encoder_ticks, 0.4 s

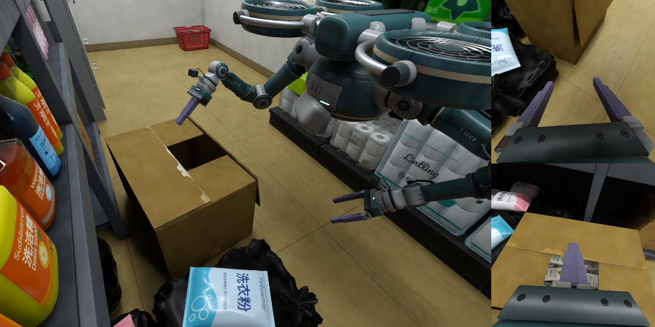R joints 23 26 11 105 -142 80 -12, 482 -294 500, 77 17 -62, 20 -98 -1, 0. L joints -14 86 -74 123 -99 -26 -51, 135 185 319, 47 -60 -65, -78 -62 1, 80. Torso joints 81. Camera 685 458 945, -42 -64 -64, -86 52 4
2304,2339,2179,3243,434,2964,1911,0,1894,3021,1207,3452,917,1755,1465,80,81

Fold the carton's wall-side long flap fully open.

2310,2341,2178,3245,435,2970,1914,0,1882,3131,1206,3572,962,1727,1431,80,39
